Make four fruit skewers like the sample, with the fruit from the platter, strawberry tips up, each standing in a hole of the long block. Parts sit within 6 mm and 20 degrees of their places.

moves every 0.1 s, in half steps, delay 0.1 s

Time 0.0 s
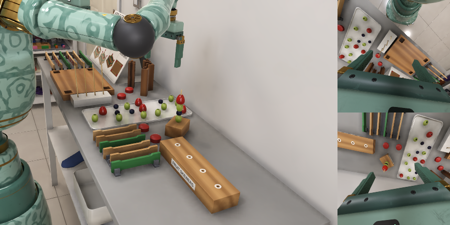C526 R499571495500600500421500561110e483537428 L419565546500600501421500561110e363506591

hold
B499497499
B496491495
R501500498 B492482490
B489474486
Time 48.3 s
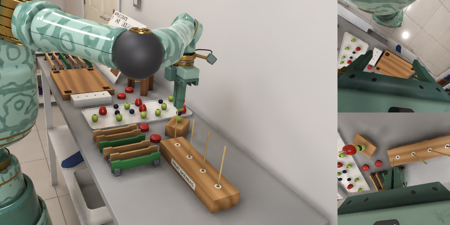C526 R513594461500600500546500411003e488537394 L385565535501600501426500568110e336505588

hold
R498500499
hold
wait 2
R502500492
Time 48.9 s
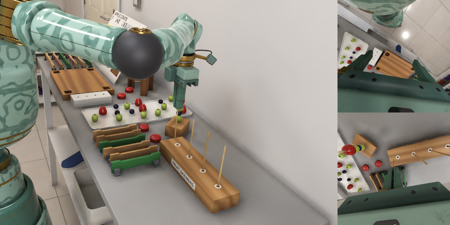C526 R513594461500600500546500411003e488537394 L385565535501600501426500568110e336505588

R505502485501500498500
R507504481
R508506484
R506510487
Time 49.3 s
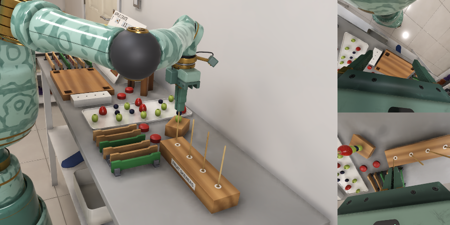C526 R515595458501600500546500411003e487536391 L385565535501600501426500568110e336505588

R504512493
R500512496
R498514499
R500518500
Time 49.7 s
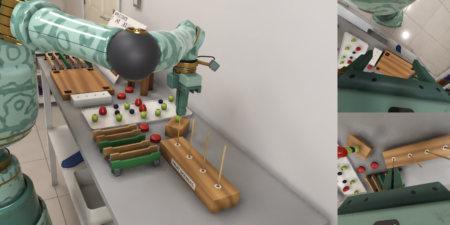C526 R515598457501600500546500411003e486537391 L385565535501600501426500568110e336505588

R500520500
R500524500
R498526499
R500524500
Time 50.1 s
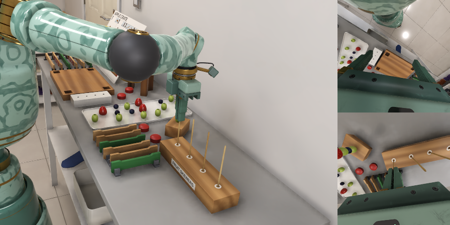C526 R515603457501600500546500411003e487538391 L385565535501600501426500568110e336505588

R500518500
hold
hold
R498498499
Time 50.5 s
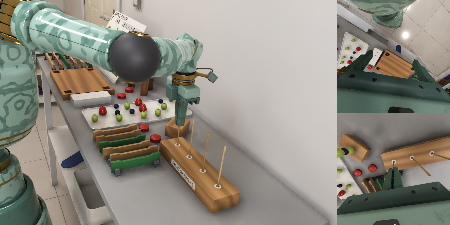C526 R515605457501600500546500411003e487538392 L385565535501600501426500568110e336505588

hold
R498500499500498500517
hold
R500500500500500500500
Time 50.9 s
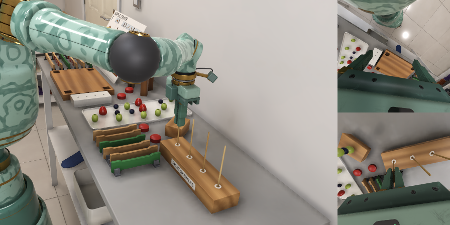C526 R515605457501600500546500411020e487538392 L385565535501600501426500568110e336505588

R500498500
R498496499
R491488496
R481474493
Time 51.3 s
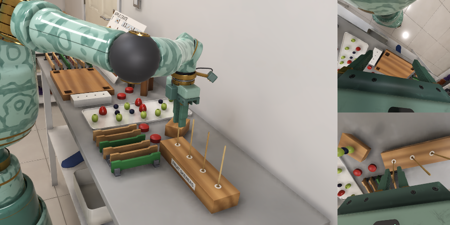C526 R514604457501600500546500411020e486538391 L385565535501600501426500568110e336505588

R462452490501506498500
R445436495501512494500
R429432512502516492500
R424440531502518492500
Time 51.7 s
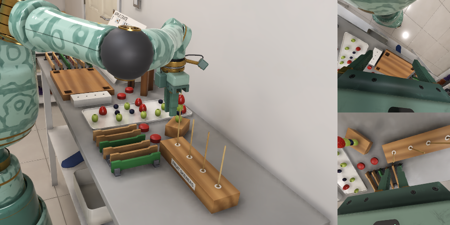C526 R504593457505600501540499408020e483534386 L385565535501600501426500568110e336505588

R425460556501520489500
R430478577501520489500
R439498590503522490500e555522596
R448510595503524490500
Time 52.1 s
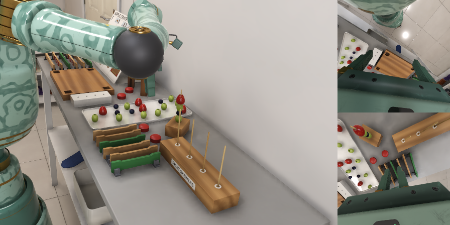C526 R488588474514599500523497403020e491538400 L385565535500600501426500568110e336505588

R455520598502524487500
R460528598502524487514
R464534596504526488500
R466538595504526488500
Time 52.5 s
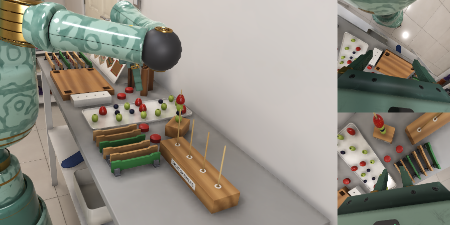C526 R481593492522597498508496400034e499542427 L385565535500600501426500568110e336505588

R471542595504524487500
R473546594504522488500
R474550592504522488500
R475554590503520490500
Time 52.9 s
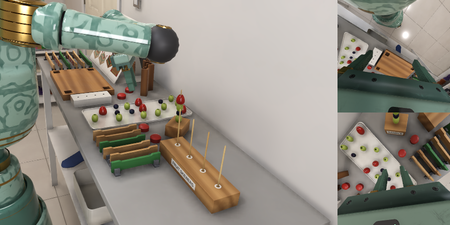C526 R476603512531595495490498400034e496546453 L385565535500600501426500568110e336505588

R477558587503518490500
R479558579502516492500
R483550561503512495500e460542558
R487540540
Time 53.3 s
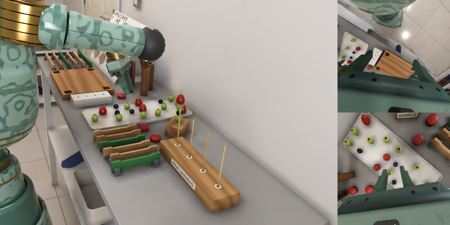C526 R471615529537593491479499402034e488553472 L385565535501600501426500568110e336505588

R494526521503502499500
R497514510
R498508504
hold
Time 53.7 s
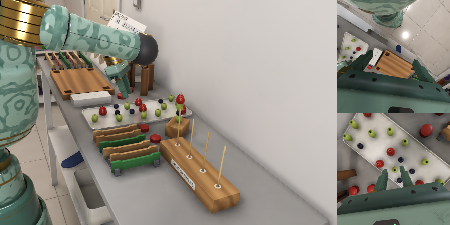C526 R470618532537593492478500402034e485557474 L385565535501600501426500568110e336505588

hold
R500500500
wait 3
R502510496
R503522495
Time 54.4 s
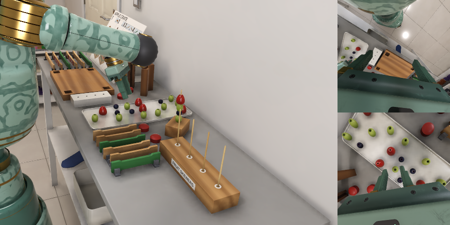C526 R470619532537593492478500402034e485557474 L385565535501600501426500568110e336505588

R502538496
R501550498
R500544500
R498530499
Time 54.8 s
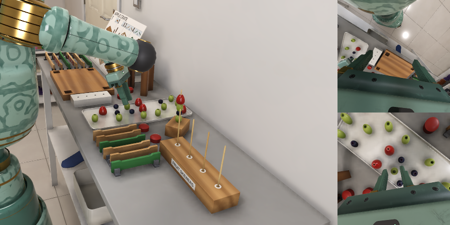C526 R471627531537593492478500402034e483563473 L385565535501600501426500568110e336505588

R498514499
hold
R500500500
R500500500500500500484
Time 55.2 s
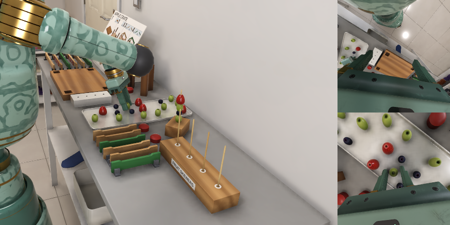C526 R471630531537593492478500402034e482564473 L385565535501600501426500568110e336505588

hold
hold
hold
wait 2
R501484498
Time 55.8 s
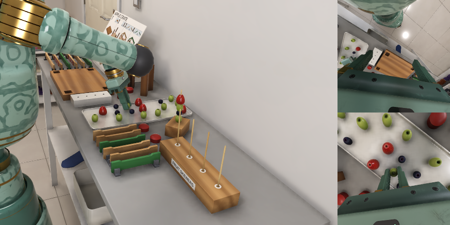C526 R471630531537593492478500402020e482564473 L385565535501600501426500568110e336505588

R503468495
R510452480500496500500
R520442459500494500500
R533438438500492500500
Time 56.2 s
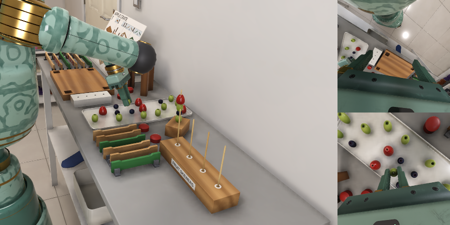C526 R472623529537593493480500402020e487559469 L385565535501600501426500568110e336505588

R542442425500490500500
R545448418498488499500
R545452413498486499500
R546456411498486499500
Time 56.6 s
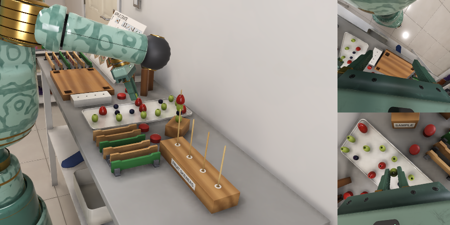C526 R482610511538593497489501401020e496551450 L385565535501600500426500568110e336505588

R547460410498486499500
R550462409498484499500
R550464409498484499500
R550466409498484499500
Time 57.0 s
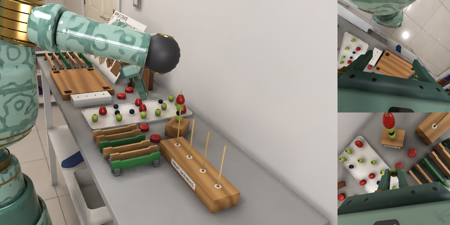C526 R492602492538593501501500400020e498546425 L385565535501600500426500568110e336505588

R548466408498484499500
R548468408498484499500
R548470408500482500500
R550472409498482499500
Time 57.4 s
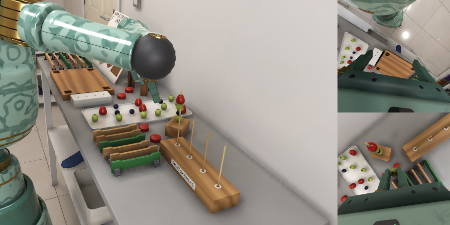C526 R502595473537593506513501401020e491539398 L385565535501600500426500568110e336505588

R548474408498482499500
R548476408498484499500
R549478406498484499500
R549480406498484499500
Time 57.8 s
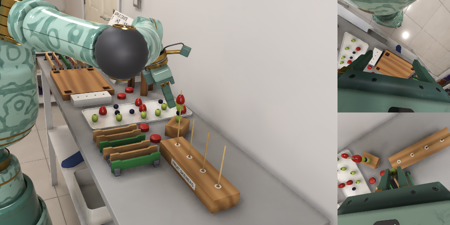C526 R511591456537593509524500403020e476531378 L385565535501600500426500568110e336505588

R549482406497484501500
R549484406497484501500e436490453
R549486406500484500500
R548490403500486500500
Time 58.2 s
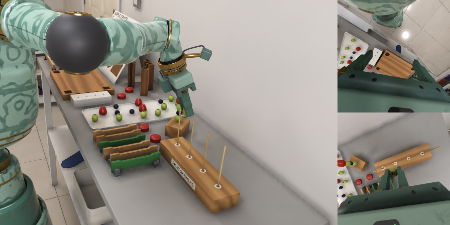C526 R521587436535593513535500406020e462528368 L385565535501600501426500568110e336505588

R548494403498486499500
R548498408498488499500e470508483
R545502413498490499500
R536504428498492499500
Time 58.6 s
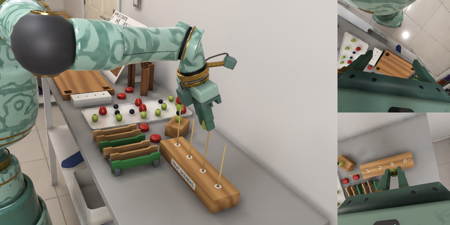C526 R532586416534593516543500410020e455529364 L385565535501600501426500568110e336505588

R526504448
R515502470
R508502484
R504502493
